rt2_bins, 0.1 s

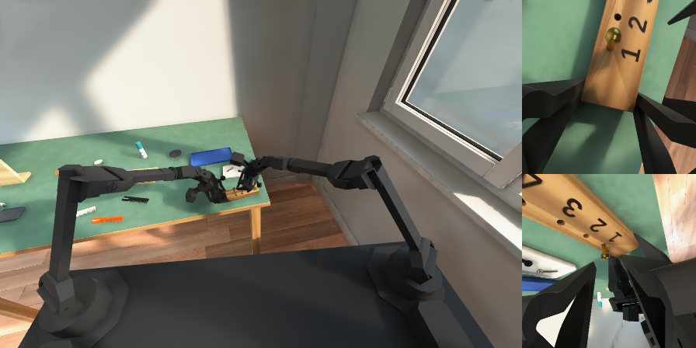R 470 37 69, 17 61 -77, -97 25 -1, 30. L 459 99 13, 12 -45 -88, -96 -27 1, 50. Camera -126 -7 710, 71 -6 -70, -9 -100 0

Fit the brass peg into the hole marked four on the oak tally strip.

0 128 128 128 128 127 128 151 128 128 128 128 128 128 83
